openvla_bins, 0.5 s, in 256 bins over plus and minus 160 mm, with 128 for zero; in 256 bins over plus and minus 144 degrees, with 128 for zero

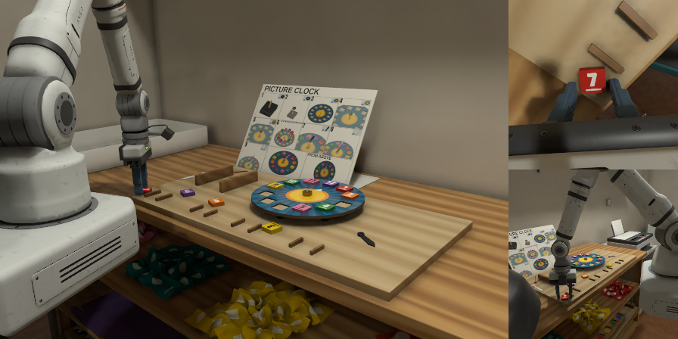R -303 46 1221, 3 96 28, -2 28 -96, 42. Base. Camera 1201, -3 -96 -27

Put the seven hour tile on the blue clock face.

127 120 125 128 128 128 49 128 128 128
